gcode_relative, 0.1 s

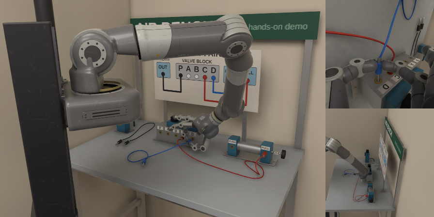R 475 309 51, -45 55 -71, -44 56 71, 6, tips 0 -17 158, 30 94 176, 0 13 160, -30 126 155. Base. Camera -45 -841 577, 32 91 -28, 94 -34 -3

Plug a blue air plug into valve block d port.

G91 G1 X4.3 Y3.8 Z0.2 A0.0 B0.0 C0.0 S0.0
